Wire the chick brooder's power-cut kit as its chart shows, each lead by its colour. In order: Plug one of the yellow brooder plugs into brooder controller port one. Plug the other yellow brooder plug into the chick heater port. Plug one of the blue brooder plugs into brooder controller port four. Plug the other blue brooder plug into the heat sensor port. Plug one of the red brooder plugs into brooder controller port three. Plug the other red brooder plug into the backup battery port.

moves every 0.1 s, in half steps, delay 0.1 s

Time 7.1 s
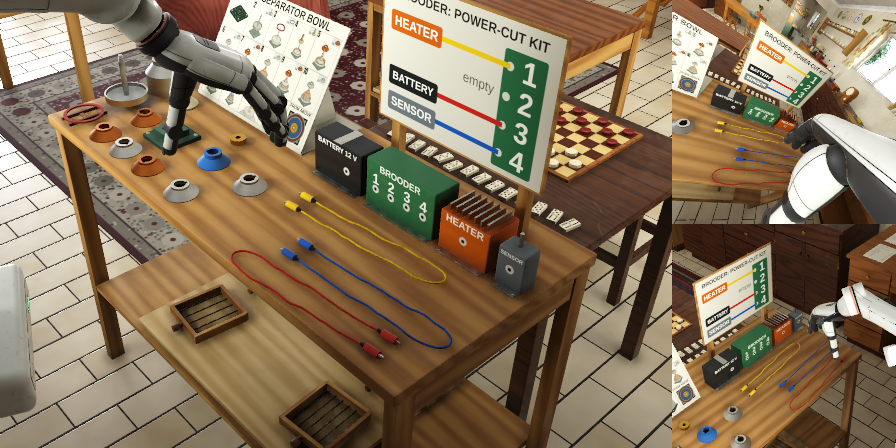C536 R456654526500600500594500535136t521485675i530648677m506649678r482650673l460647646e334585464

hold
R501500498i499500500m500498500
Ri497500500m500473498r500485502l500497502
Ri494500500m501437479r501441491l502469509
R498498499i493500499m502425446r502417458l509424494
Rm503449440r503434425l510416453
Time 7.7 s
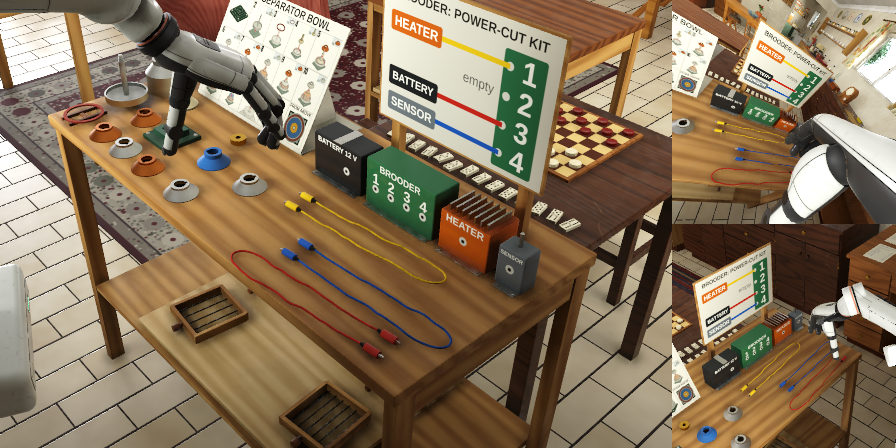C536 R456654525500600500594500535108t521484675i524647677m507581651r483585658l464604654e334585464

Rm502480460r502472437l506450436
Rm501496486r501496470l501488454
Rm500499491l500502481
Ri500501500r500500497l501501493
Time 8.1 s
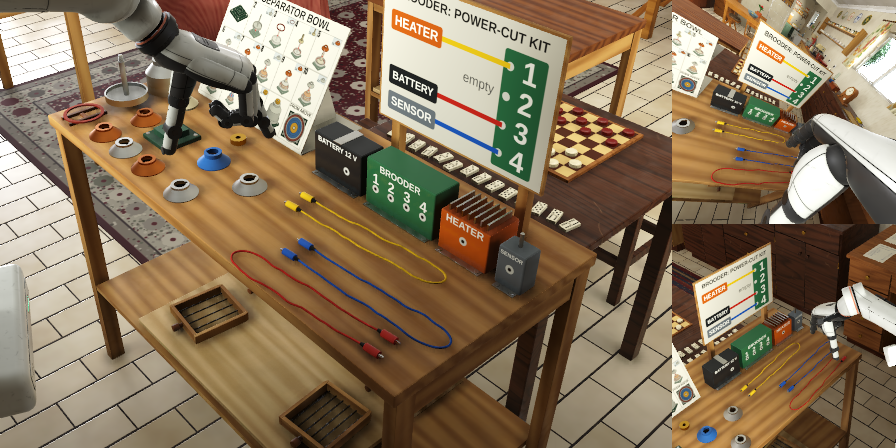C536 R456654526500600500594500535097t521484675i522643678m509562610r485557596l469554589e334585464

Rt500506501i500496500l501501496
Rt500511501i500490500
Rt500514501i500488500
Rt500513500i500489500
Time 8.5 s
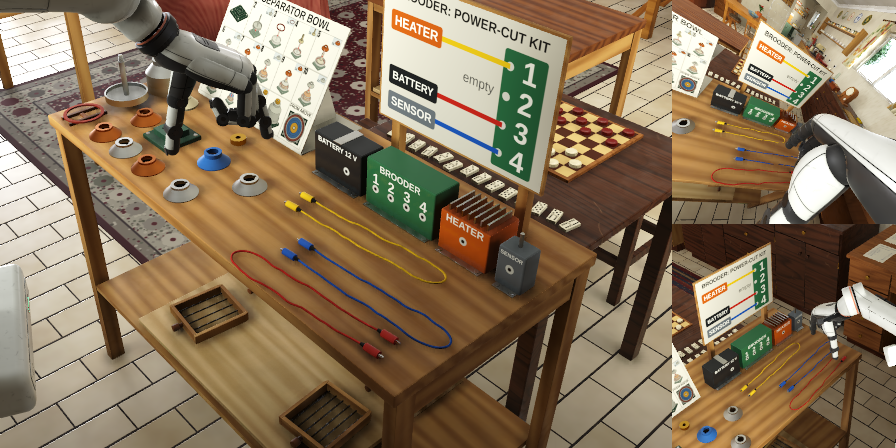C536 R456654526500600500594500535083t522494677i522635678m509562606r485557594l470555585e334585464

Rt500512500i500488500
Rt500512500i500489500
Rt500512500i500489500
Rt500511500i500488494
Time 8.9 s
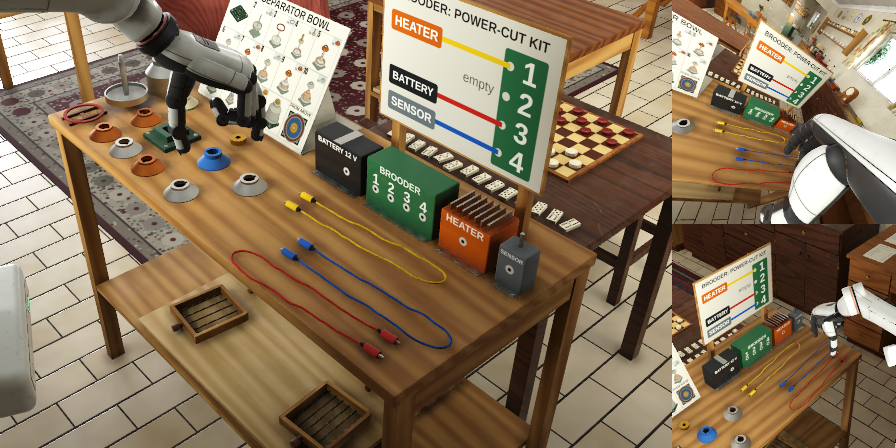C536 R456654526500600500594500535059t522510677i522620678m509562606r485557594l470555585e334585464

Rt500509498i500488488
Rt500509492i501489480
Rt501510484i502490485
Rt500506488i502490492
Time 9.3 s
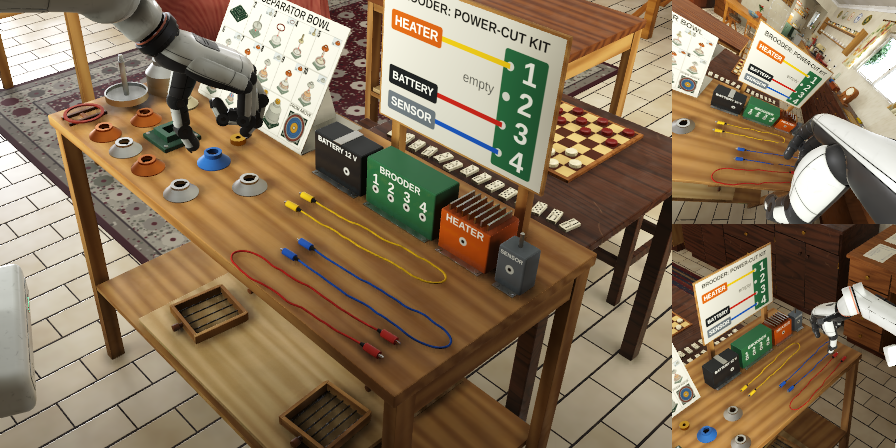C536 R456654526500600500594500535036t522524671i523602660m509562606r485557594l470555585e334585464

Rt500504491i501490499
Rt501507492i500495500
Rt502511494i501495500
Rt502510497
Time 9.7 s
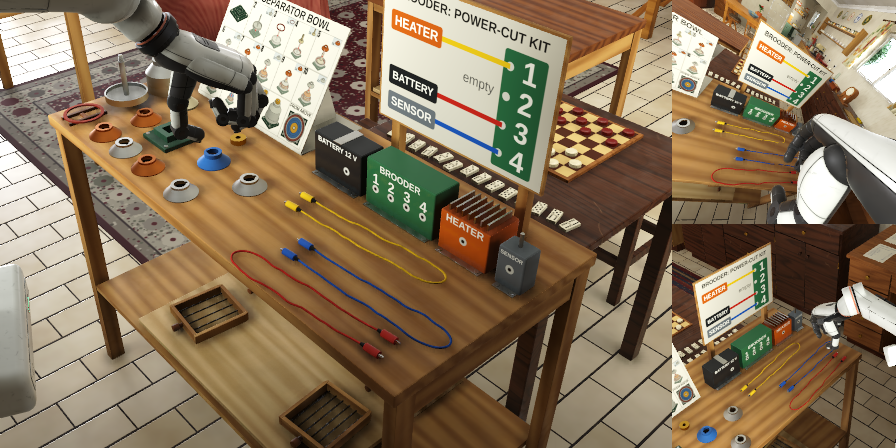C536 R456654526500600500594500535022t523533657i524592657m509561605r485557594l470555585e334585464

Rt501507499
hold
hold
Rt500502500
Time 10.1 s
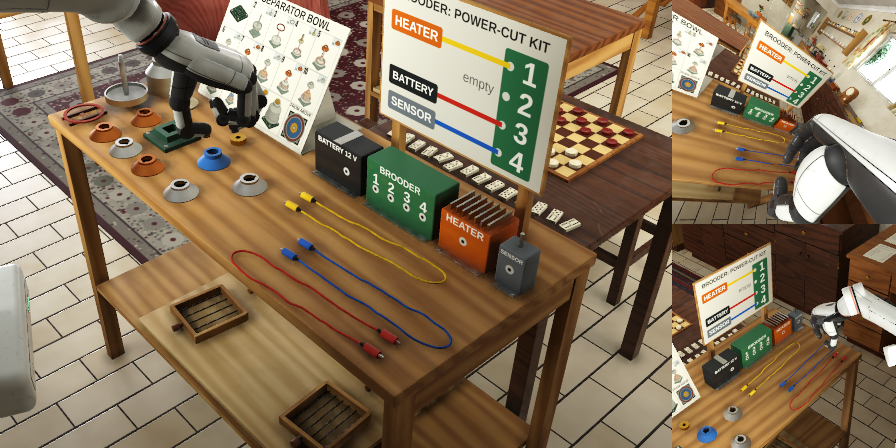C536 R456654526500600500594500535011t524543655i525590657m509561605r485557594l470555585e334585464

Rt500499500
Rt500501499i500496498m500500499r500501499l500500499
Rt500501500i499500500m500501500r500501500l501500500
Rr500500501
Rm500500501
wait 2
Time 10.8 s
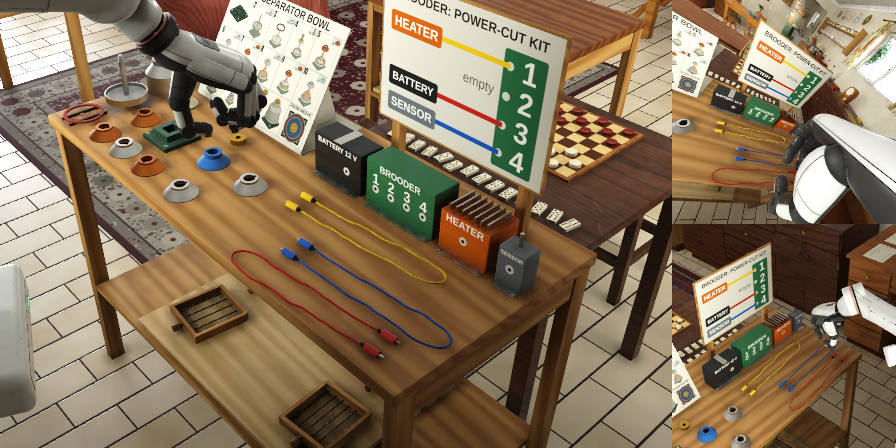C536 R456654526500600500594500535010t524544655i525590657m509562605r486557594l470555585e334585464

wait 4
B502500500
B511500500
R501500498 B526501500
B540501500
B547501500
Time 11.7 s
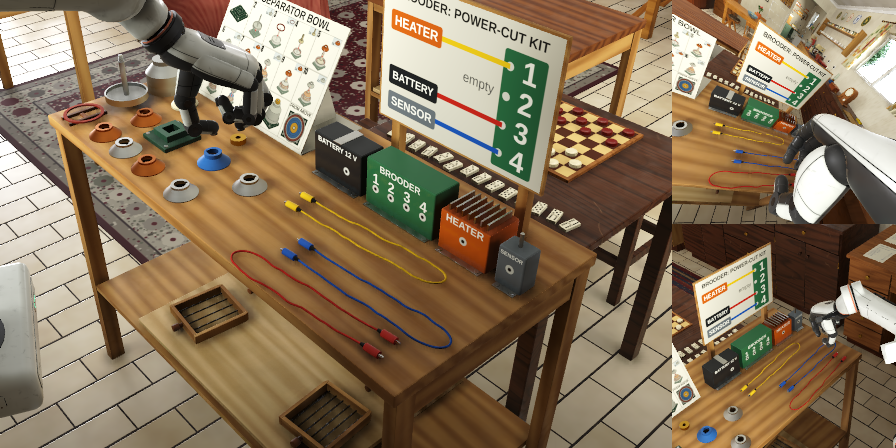C536 R462654528501600500594499535010t524544655i525590657m509561605r486557594l470555585e343585467

B544501500
B533501500
B517500500
hold
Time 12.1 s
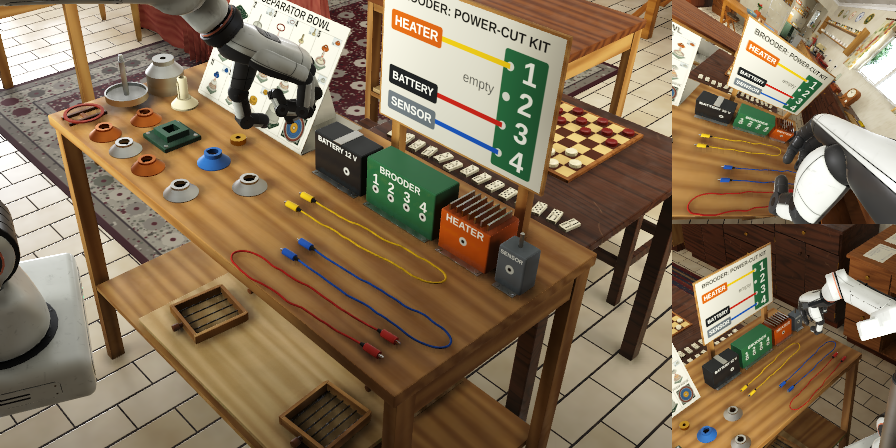C536 R480655535500600499594501535010t524544655i525590657m509561605r486557594l470555585e357585473

hold
hold
hold
hold
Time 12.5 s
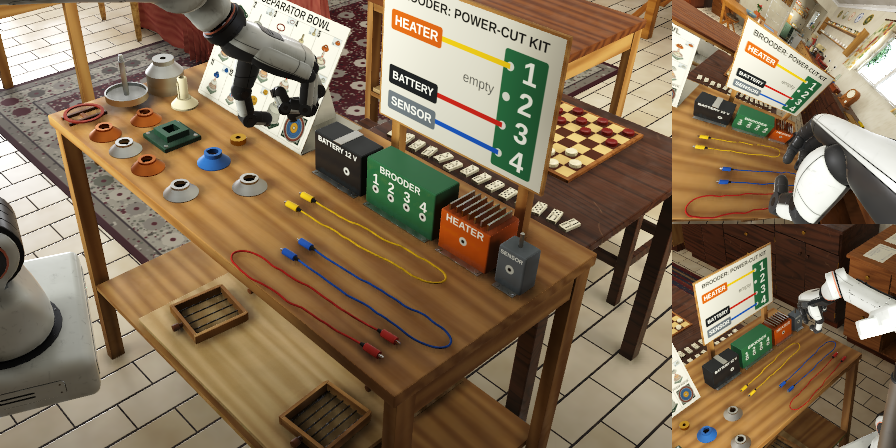C536 R479654534500600500594500535010t524544655i525590657m509561605r486557594l470555585e357585473

hold
R505532528504490509500
R512566557508478518500
R517584569510474519500
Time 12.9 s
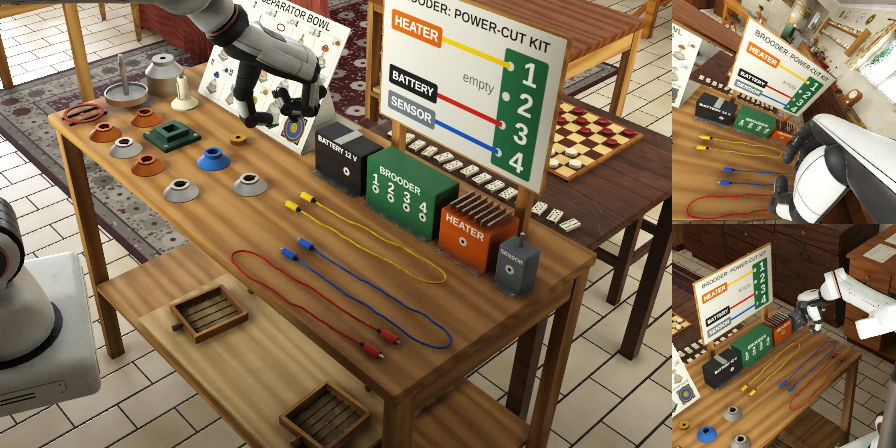C536 R479659538495600501592504540010t524544655i525590657m509561605r486557594l470555585e364584476

R515580568512476518500
R513578568514478516500
R513580568515480514500
R513580568518482511500
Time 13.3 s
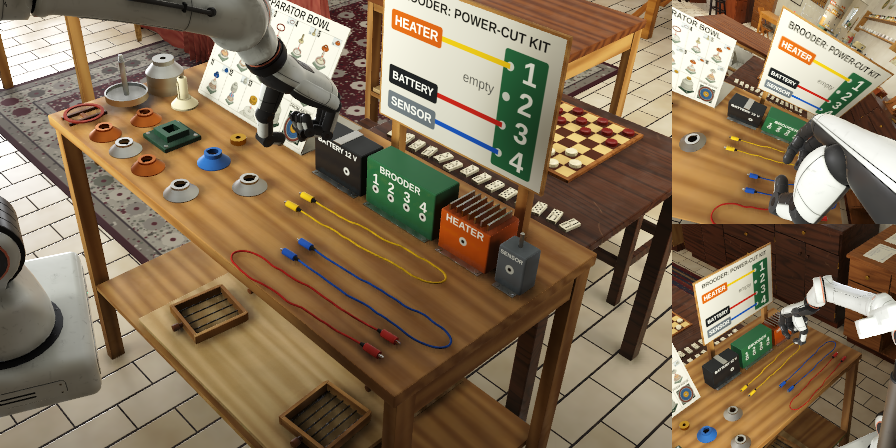C536 R482677554481598505582513556010t524544655i525590657m509561605r486557594l470555585e382584485

R513580568518482509500
R512580567518484509500
R511580569519486507500
R512578567517488505500
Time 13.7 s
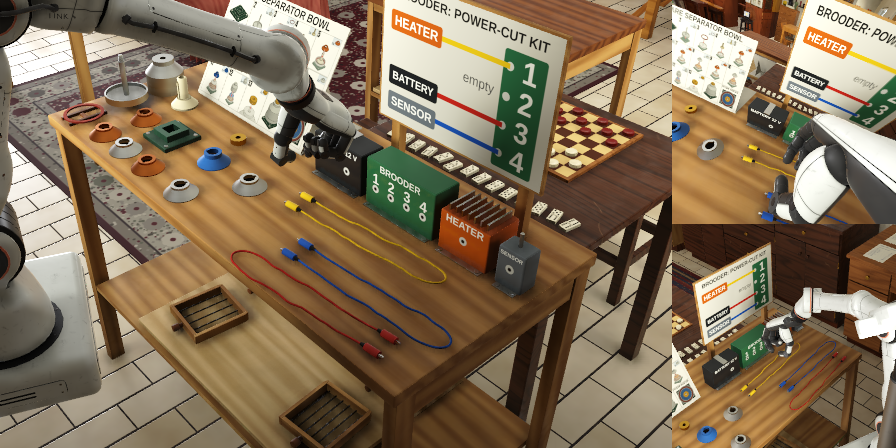C536 R484696571470595513571513569010t524544655i525590657m509561605r486557594l470555585e400588494

R512576567516490502500
R511572569517492498500
R509570570519492497500
R507568560517494496500
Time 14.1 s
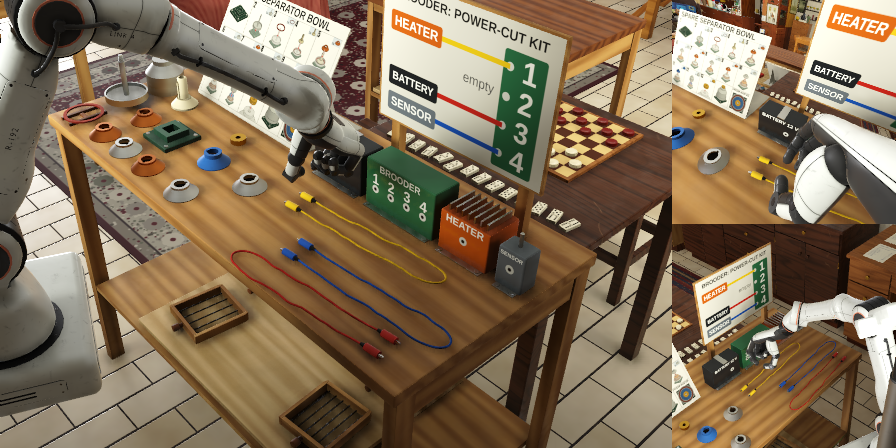C536 R486711585468593519565507575010t524544655i525590657m509561605r486557594l470555585e414597503

R507564543514498495500
R504548524
R500532506507502498500
R499516498
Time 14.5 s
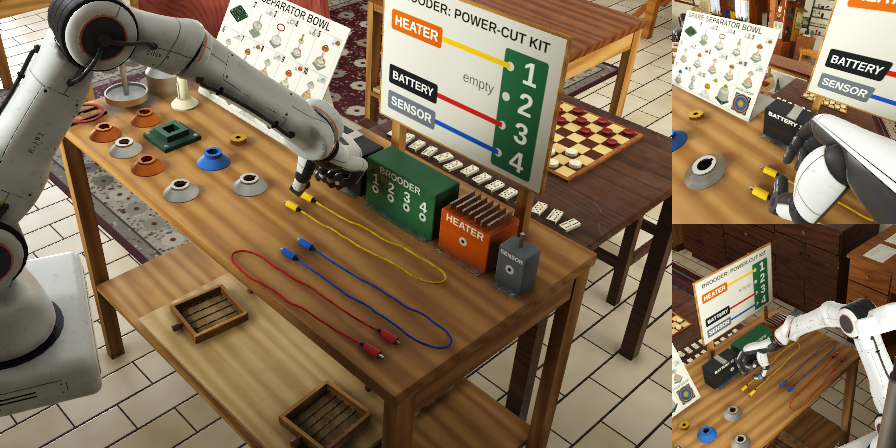C536 R487723593468592524563501578010t524544655i525590657m509561605r486557594l470555585e420602507

R499506498
hold
R500498500
R501498498
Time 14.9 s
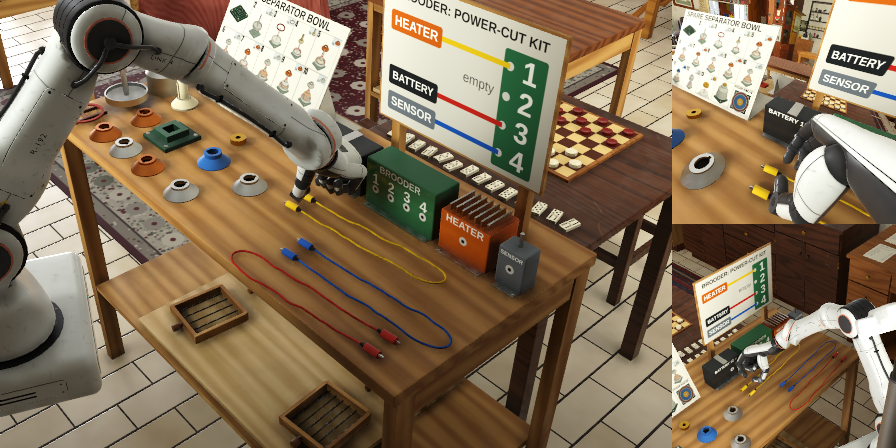C536 R487725593469592526564500577010t524544655i525590657m509561605r486557594l470555585e421603508

hold
R499498498
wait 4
R499496498
hold
hold
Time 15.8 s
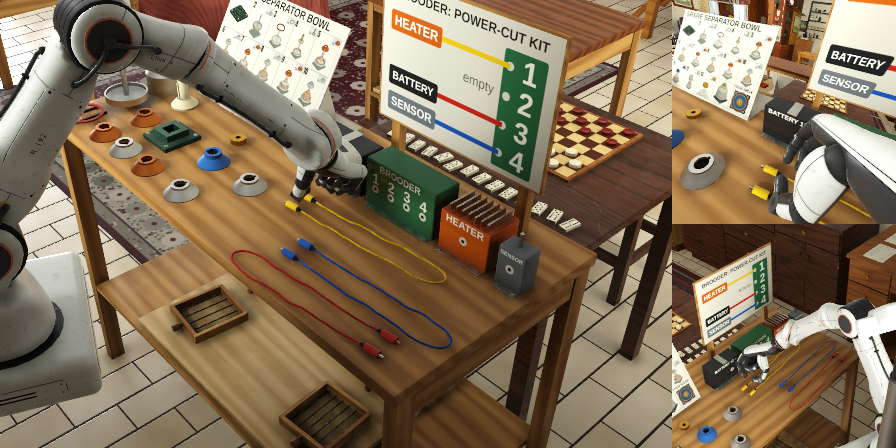C536 R487725593469592526564500577010t524544655i525590657m509561605r486557594l470555585e421603507

hold
R493514519500504500500
R489530536500506500500
R489540534500504500500
R494538523500504500500
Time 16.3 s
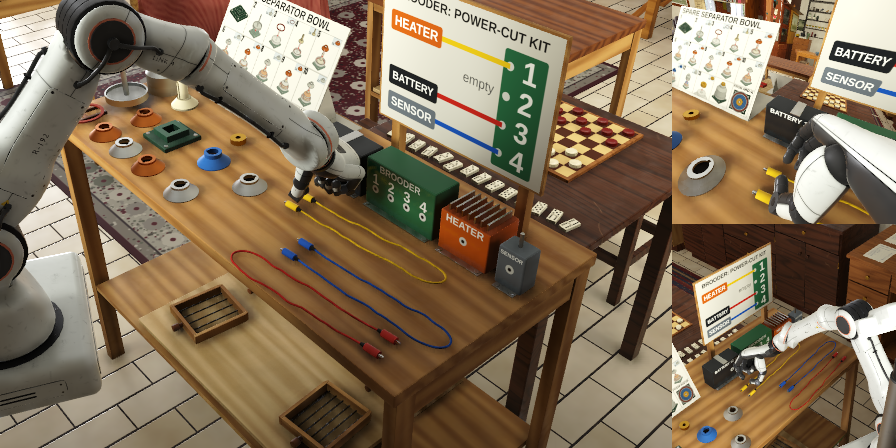C536 R486729598469591526566500576010t524544655i525590657m509561605r486557594l470555585e422605511

R504526517
R511514515
R513508514
R512506511i500501500
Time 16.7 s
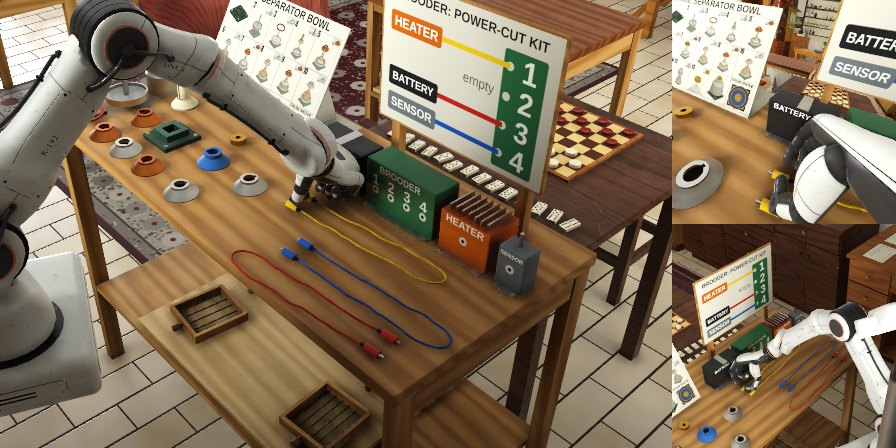C536 R487735602469591527566501575009t525544655i525587656m509561605r486557594l470555585e425609514

R508510508
R503514503i499507501
R500520500i498510501
R500524500i498511502
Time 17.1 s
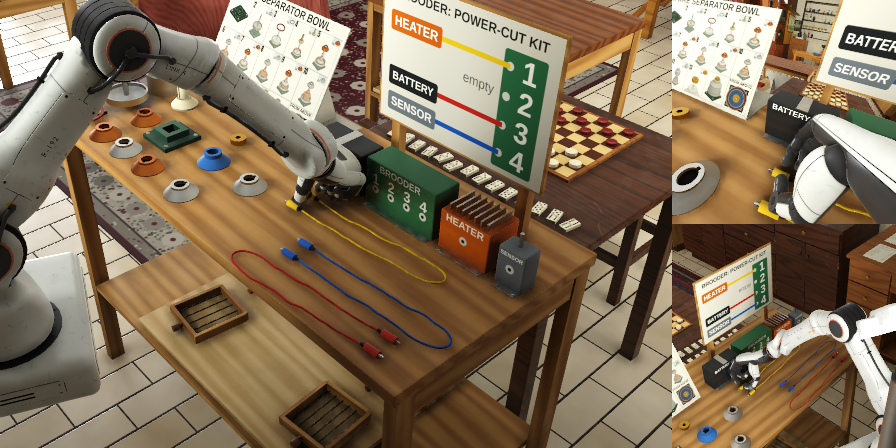C536 R488735603471592528567499574005t525546654i526583655m509561605r486557594l470555585e425609514

Rt498497501i498512502
Ri498512502
Ri497513502
Rt497495502i497513502
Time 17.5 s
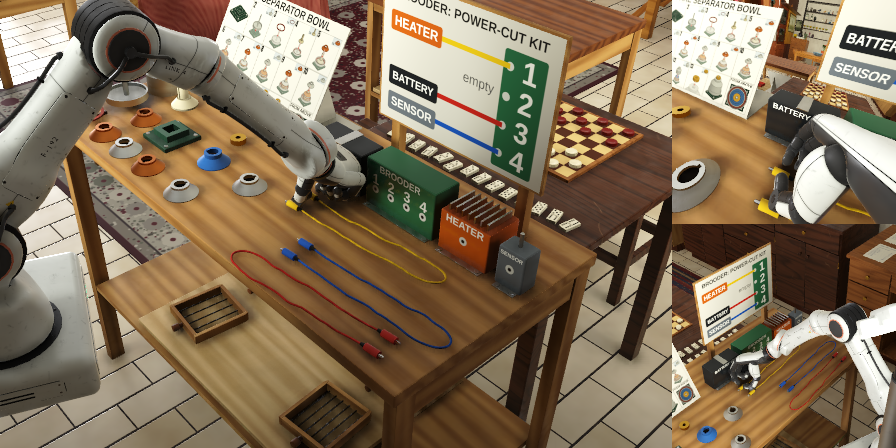C536 R487735602471592527566499575005t526546653i526585655m509562605r486557594l470555585e425609514

Ri497514502
Rt496494502i497514502
Rt496494502i497515502
Rt496493502
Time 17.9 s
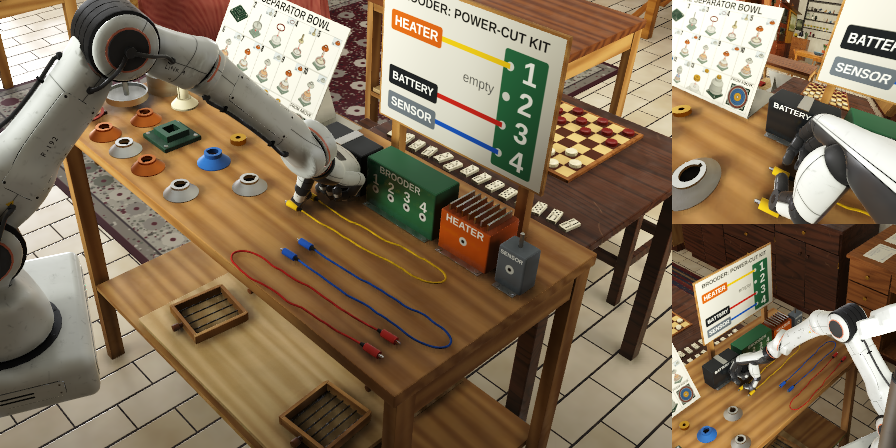C536 R487735602471592527566499575007t526546654i525587656m509562606r486557594l470555585e425609514

Ri497515502
Rt496495502
R507516506
R507506506t496499501i498514501
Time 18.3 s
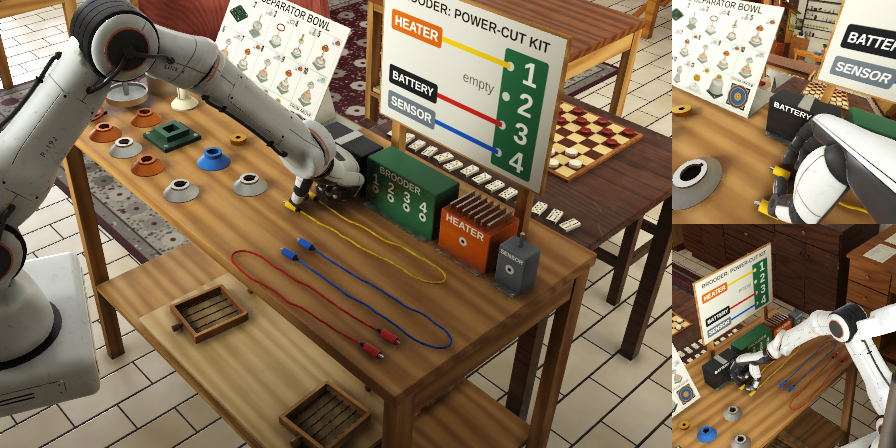C536 R487735602471592526566500575013t525541655i525589657m509562605r486557594l470555585e425609514

R507498506501500502500t498507501i500499501
Rt500508500i501496500
Rt500506499i501495500
Rt500503499i501495500
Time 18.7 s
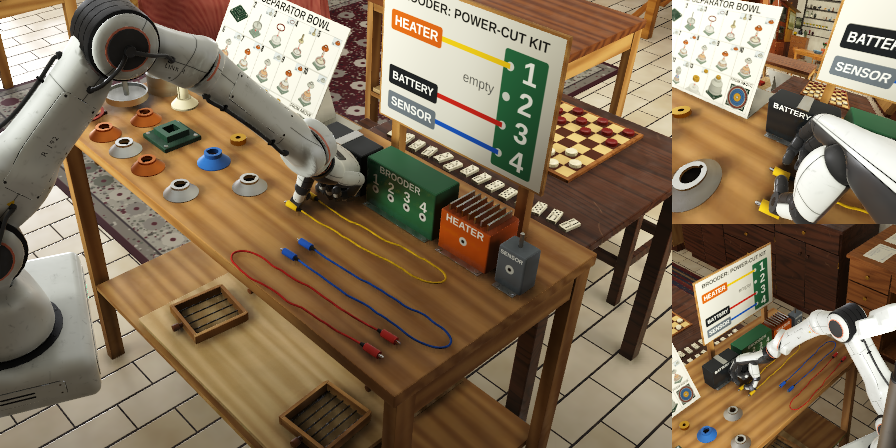C536 R488735602470592527567500574004t524547655i526584657m509561605r486557594l470555585e425609514

Ri500495500
Rt500502500i500495500
Rt500504500i500495500
Rt500504500i501495500
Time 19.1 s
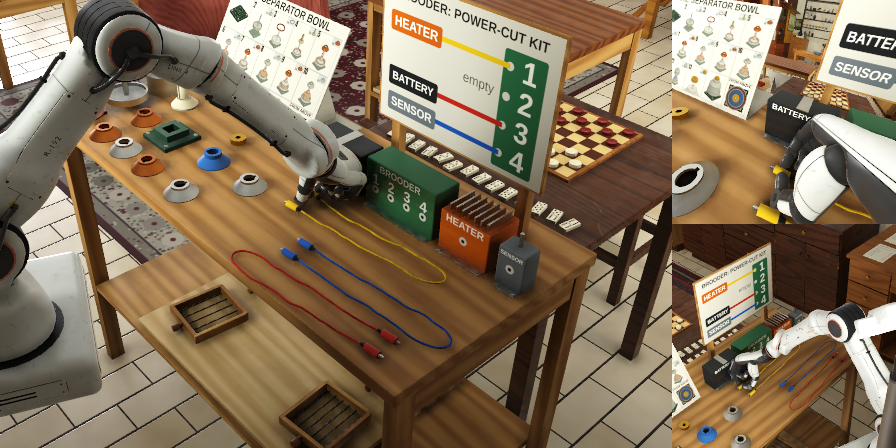C536 R488735603470591527567500575000t524549655i526579657m509561605r486557594l470555585e425609515

Rt501507497i502493496m500501499r500500498l500500498
Rt502515492i503485490m500500496r500500496l500500496
Rt503523486i504478484m500500495r500500496l501500496
Ri504479485m500500495r500500496l501501496
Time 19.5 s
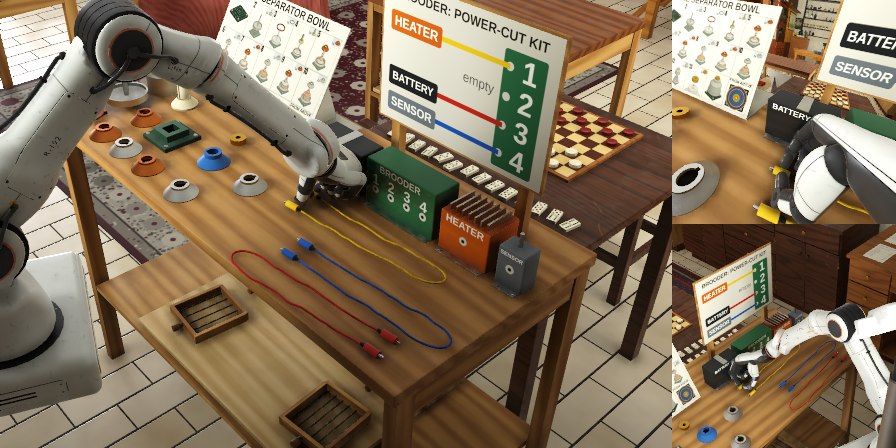C536 R488735603470591527567500575000t524550656i526578657m509562601r486557590l470555581e425609515

Rt504526485i505477485m500500495r500500496l501501496
Rm500500496r500501496
Rm500500496r500501496l501501497
Rt503526485m500500496r500501496l500501497
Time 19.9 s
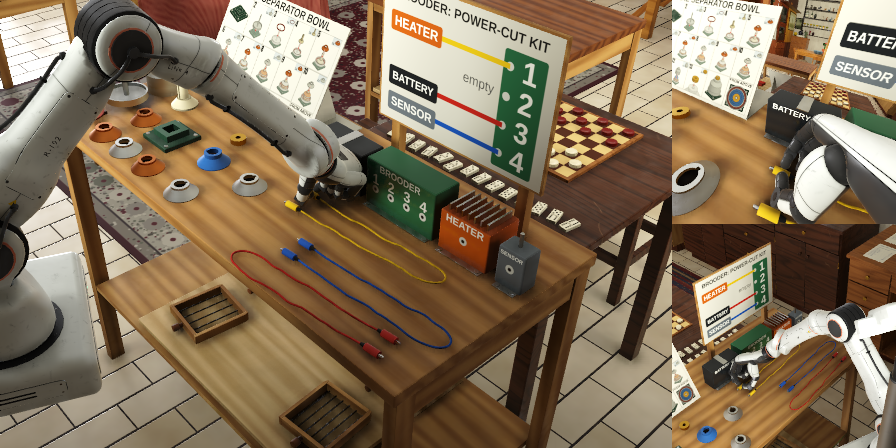C536 R488735603470591527567500575000t525550656i526577657m509562596r486557585l470557577e425609514

Rm500500496r500501496l500501497
R499496498i505478486m500501496r500501497l500501497
hold
R499490498m500502498r499502498l500501498
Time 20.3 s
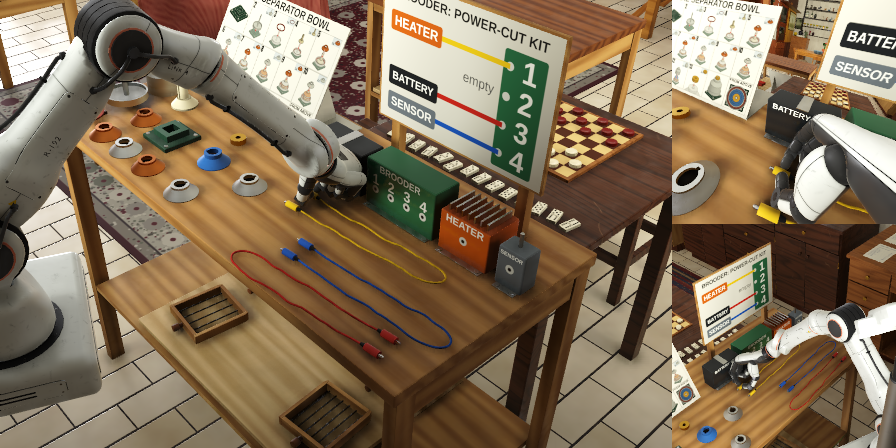C536 R488735603470591527567500575000t524550656i526577657m509563591r486558581l469558573e425609514

R499482498
R499470498
R501456496499502504500i505478486m500500499r500502499l500501500
R504452493497508510500
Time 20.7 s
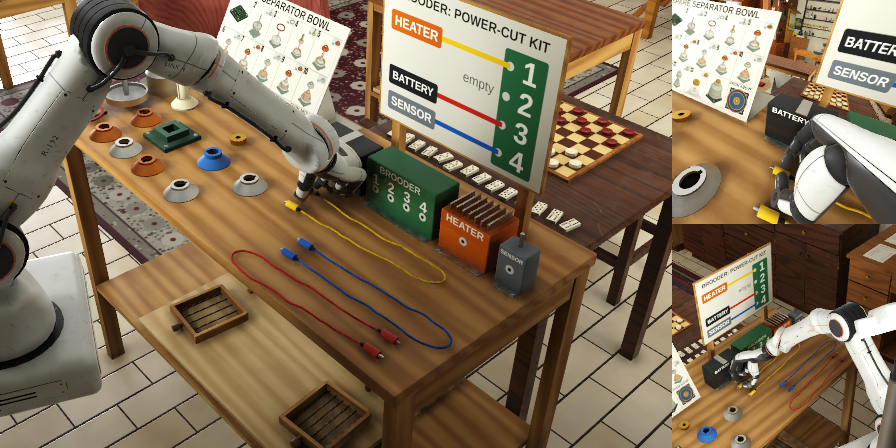C536 R488730603470591527567500574000t524550656i526577657m509564589r486560580l469559572e423606513

R507456487494514515500
R510464486491518518500
R510470486491522520500
R510470484491524518500
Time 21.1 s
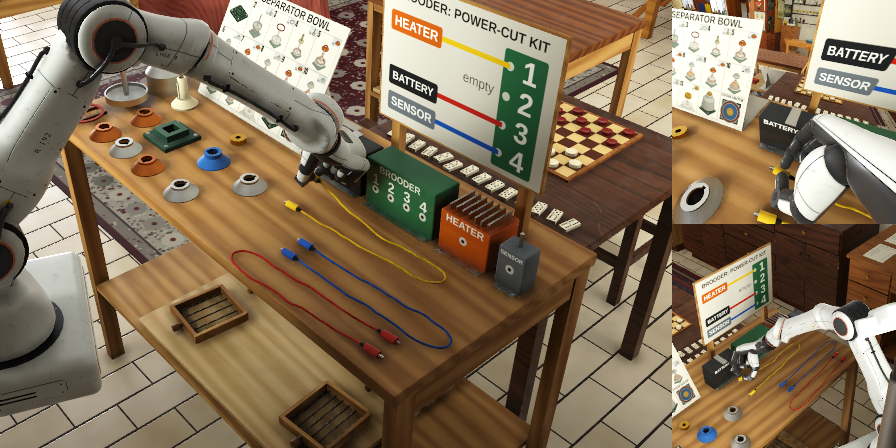C536 R489722601462589527575512566000t524550656i526577657m509564589r486561579l468560572e421604511

R511468482490524516500
R511468480488526515500
R511468480486528513500
R511472480485528511500
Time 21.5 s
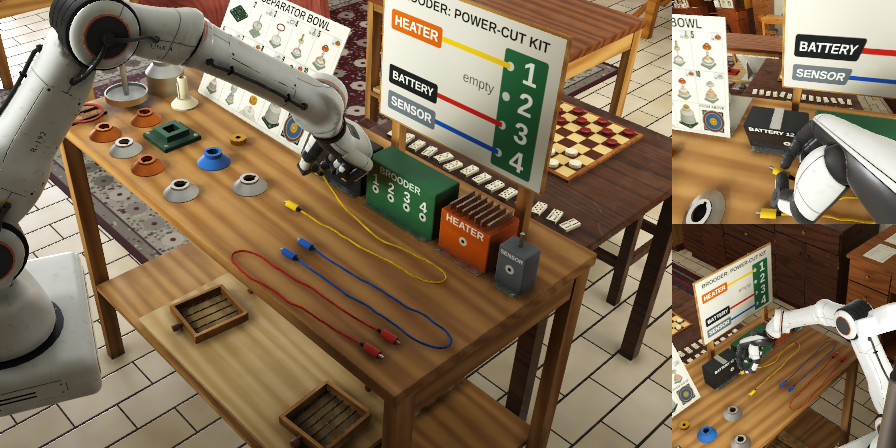C536 R492715597457586529584526548000t524550656i526577657m509564589r486561579l468560572e418601509

R511476482485530511500
R511482482485530509500
R509486480484532506500
R509490480484532504500t504527484i505478487
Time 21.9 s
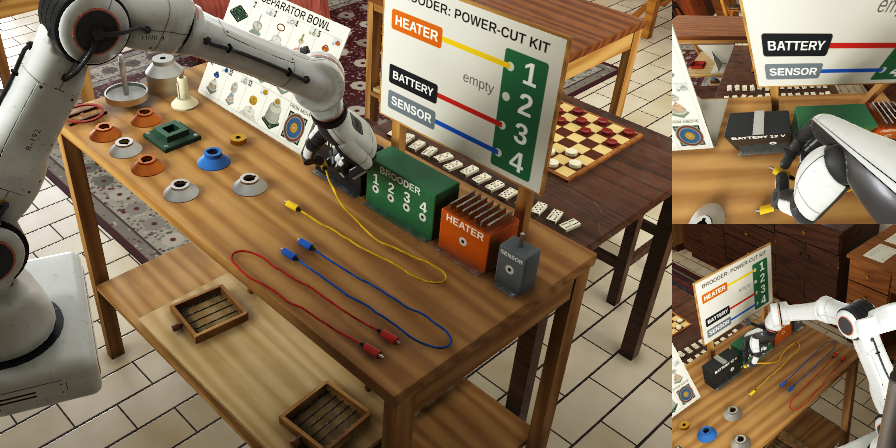C536 R495711594458585531590536524000t524550656i526577657m509564589r486561579l468560572e415599509

R509494480485532502500
R509500480485532500500
R507504481485534500500
R507508481486534498500
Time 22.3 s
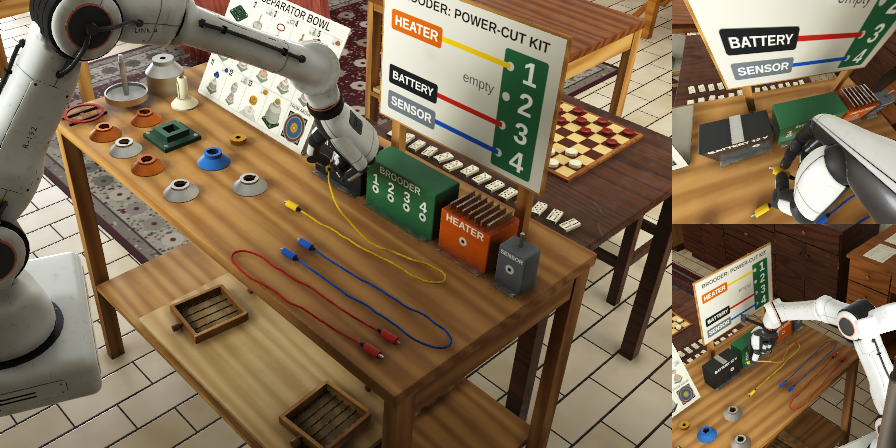C536 R498710590465588532592538497000t524550656i526577658m509564589r486561579l468560572e413599509

R507512479485534496500
R507518481485534494500
R507522481486534490500
R505528481488532489500
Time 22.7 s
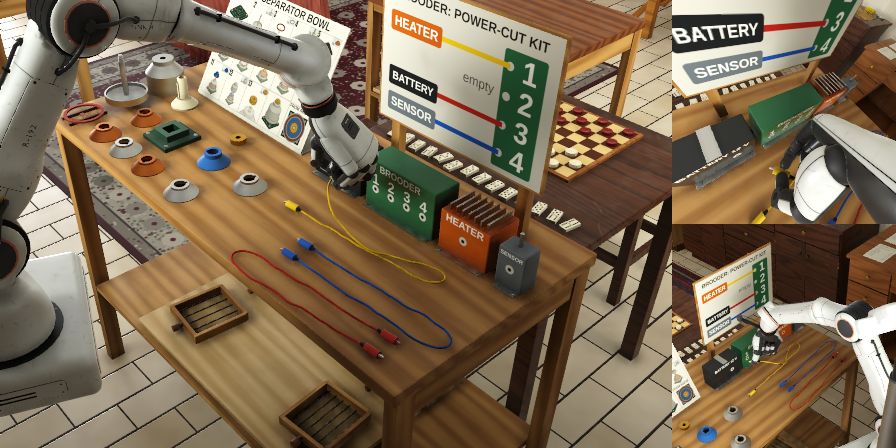C536 R501714585478592532588532466000t524550656i526577658m509564589r486561579l468560572e412599512

R505530481489532487500
R505532483489532485500
R505530487490530483500
R505530489491528479500
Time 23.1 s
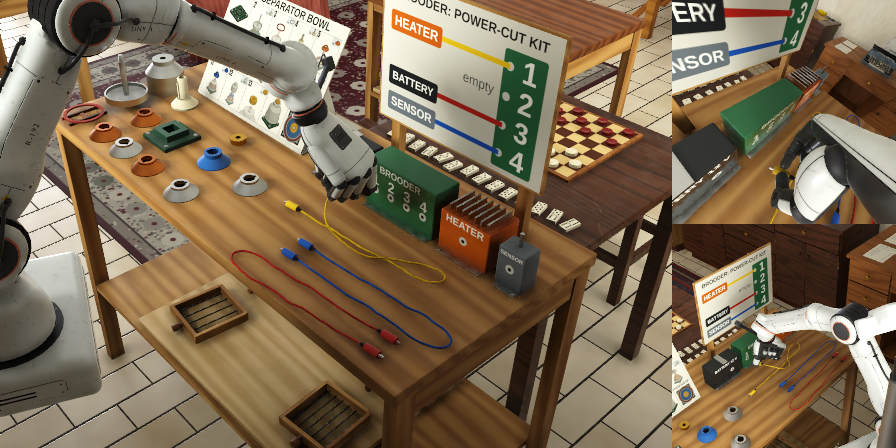C536 R503720582493595529582522447000t524550656i526577658m509564589r486561579l468560572e412601516

R505524495494526476500
R504520501498524475500
R505520505501522473500
R504516507503518474500
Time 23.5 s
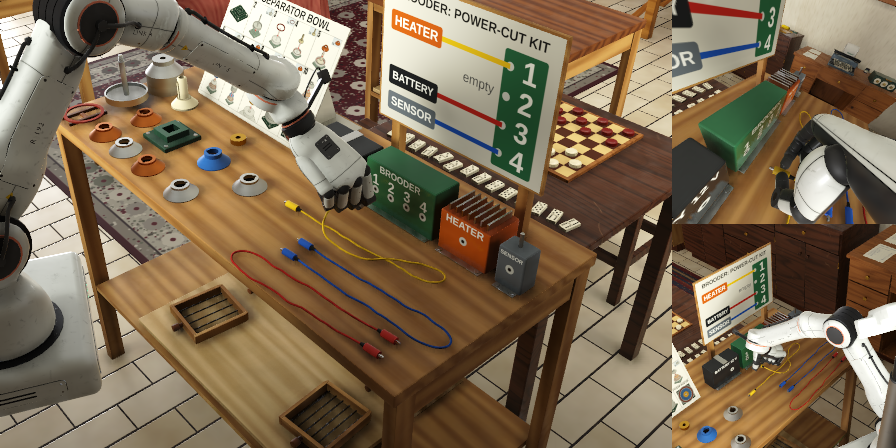C536 R507725582518595527571506430000t524550656i526578658m509564589r486561579l468560572e411604522

R502512507503512480500
R503508505504506486500
R501504502
R498500499501502498500
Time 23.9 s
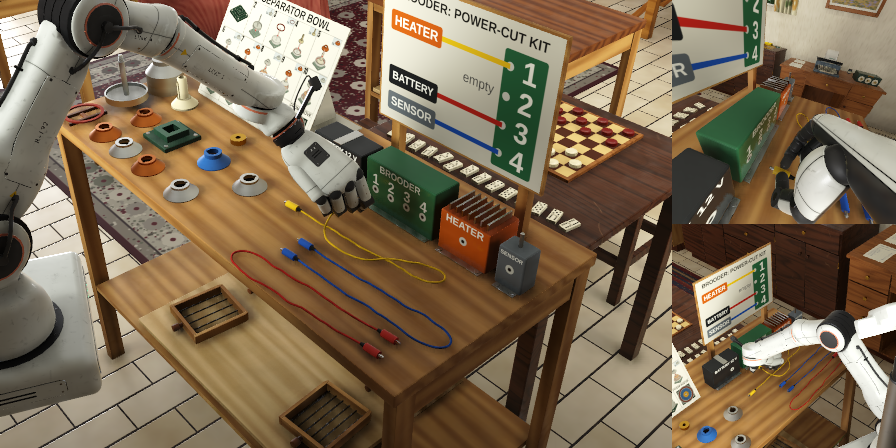C536 R508727583529592527568500426000t524550656i526578658m509564589r486561579l468560572e411606525

hold
R499498498
hold
hold
hold
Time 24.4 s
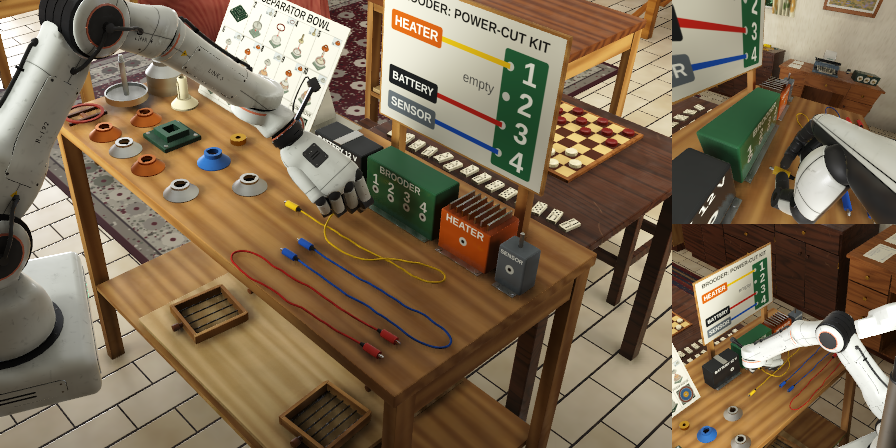C536 R508727584530591527567500426000t524550656i526578658m509564589r486561579l468560572e411606525

R511494507498498501500
R523490516495496505500
R526490521494496507500
R524492519497496505500
